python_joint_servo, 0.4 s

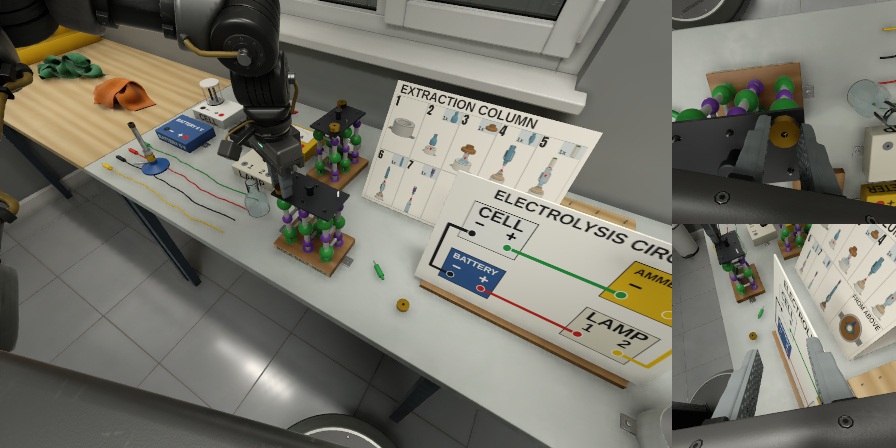R joints 131 84 -94 129 -60 32 -82, 417 -328 369, 39 67 -64, 86 -50 0, 41. L joints 118 26 -119 104 -69 20 127, 523 215 189, 0 0 -100, 63 78 0, 25. Torso joints 681. Base. Head 13 50. Camera 125 17 593, 62 14 -77, 22 -98 0
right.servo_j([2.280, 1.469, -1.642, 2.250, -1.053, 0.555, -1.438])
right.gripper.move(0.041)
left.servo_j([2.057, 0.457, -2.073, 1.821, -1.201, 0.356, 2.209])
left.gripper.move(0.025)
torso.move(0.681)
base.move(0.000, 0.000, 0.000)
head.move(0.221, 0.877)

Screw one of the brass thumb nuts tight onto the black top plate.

right.servo_j([2.276, 1.468, -1.646, 2.250, -1.049, 0.550, -1.439])
left.servo_j([2.105, 0.431, -2.170, 1.830, -1.109, 0.378, 1.351])
left.gripper.move(0.000)
torso.move(0.683)
